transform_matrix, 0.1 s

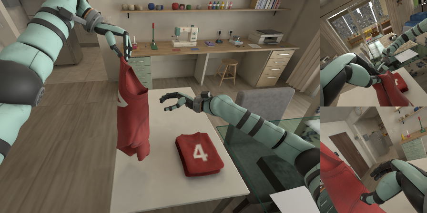R 530 -93 381, -13 96 -24, 99 14 0, 44, tips 12 11 104, 18 67 105, 3 68 105. L 540 34 567, -35 -21 -91, -16 97 -16, 0, tips 13 -35 105, 18 -42 105, 4 -39 105. Base. Head -8 38. Camera 91 -13 736, 76 -11 -64, -14 -99 0
right matrix: -0.034 0.991 -0.132 0.530 0.233 0.136 0.963 -0.093 0.972 0.002 -0.236 0.381; gripper: 0.044; thumb: 0.012 0.011 0.104; index: 0.018 0.067 0.105; middle: 0.003 0.068 0.105
left matrix: -0.922 -0.157 -0.353 0.540 -0.086 0.974 -0.208 0.034 0.377 -0.161 -0.912 0.567; gripper: 0.000; thumb: 0.013 -0.035 0.105; index: 0.018 -0.042 0.105; middle: 0.004 -0.039 0.105
base: 0.000 0.000 0.000
head: -0.139 0.665

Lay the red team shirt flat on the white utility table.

right matrix: -0.054 0.975 -0.216 0.532 0.224 0.222 0.949 -0.086 0.973 0.003 -0.230 0.374; gripper: 0.045; index: 0.018 0.068 0.105
left matrix: -0.924 -0.132 -0.359 0.539 -0.063 0.978 -0.197 0.033 0.377 -0.159 -0.912 0.567; thumb: 0.020 -0.076 0.076; index: 0.013 -0.013 0.087; middle: 0.005 -0.025 0.095
